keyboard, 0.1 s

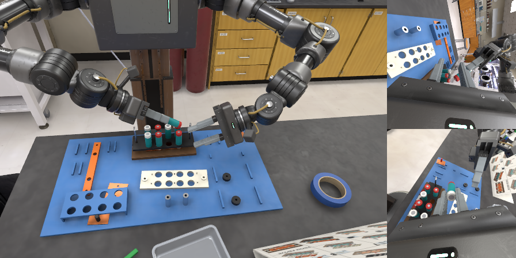R -67 464 529, 81 57 17, 48 -45 -75, 20. L 26 480 477, -92 36 -17, -40 -83 39, 36. Base. Camera 662, 3 69 73, 100 -5 0

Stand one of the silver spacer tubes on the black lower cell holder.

R> d1 f2 w6 k2 q1 j7 x19 L> a2 f10 s11 i2 q1 l7
